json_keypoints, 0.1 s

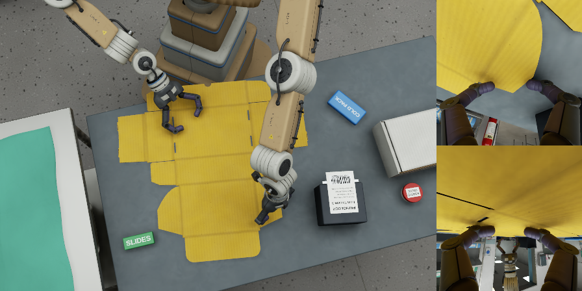R 411 144 6, 31 71 -63, -92 40 0, 46, tips 0 -31 130, 0 32 131. L 553 472 8, 19 15 -97, -92 39 -12, 51, tips 0 36 132, 0 -31 131. Base. Camera 726 375 1280, -22 -10 -97, -40 92 0
{"right": {"points": [373.8, 59.1, 82.0, 440.9, 131.0, 5.8, 380.3, 157.3, 5.9], "thumb": [0.0, -31.0, 130.2], "index": [0.0, 31.7, 130.6]}, "left": {"points": [530.5, 454.0, 125.0, 520.5, 485.2, 4.2, 585.2, 457.9, 12.6], "thumb": [0.0, 36.1, 132.0], "index": [0.0, -31.3, 130.6]}, "base": [0.0, 0.0, 0.000]}

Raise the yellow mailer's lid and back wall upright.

{"right": {"points": [371.2, 58.6, 73.5, 441.7, 128.4, -3.6, 373.0, 157.6, -3.8], "thumb": [0.0, -32.7, 132.1], "index": [0.0, 39.6, 134.4]}, "left": {"points": [530.3, 453.5, 135.7, 523.7, 481.4, 14.4, 585.4, 456.2, 23.9], "thumb": [0.0, 32.1, 131.0], "index": [0.0, -31.0, 130.4]}, "base": [0.0, 0.1, 0.000]}
